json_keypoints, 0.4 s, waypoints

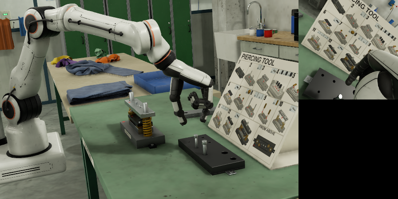R 562 -459 120, -1 1 -100, 100 -8 -1, 22, tips 21 36 177, 22 98 179, 9 61 105, -14 57 94, -30 56 84. Base. Camera 129 -1501 469, 27 93 -24, 95 -30 -9
{"arm": {"points": [563.2, -460.0, 240.4, 541.2, -457.0, 120.6, 583.4, -460.6, 120.2], "thumb": [21.3, 36.0, 176.9], "index": [21.5, 98.0, 178.7], "middle": [9.2, 61.3, 105.1], "ring": [-14.0, 57.3, 93.6], "little": [-30.1, 55.7, 84.5]}, "base": [0.0, 0.0, 0.000]}

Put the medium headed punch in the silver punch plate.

{"arm": {"points": [564.4, -468.4, 216.7, 543.3, -466.6, 96.6, 586.3, -470.7, 96.8], "thumb": [21.3, 35.7, 176.9], "index": [21.4, 97.6, 178.6], "middle": [9.2, 61.4, 105.3], "ring": [-14.0, 58.0, 92.9], "little": [-30.4, 55.8, 83.8]}, "base": [0.1, 0.1, 0.000]}
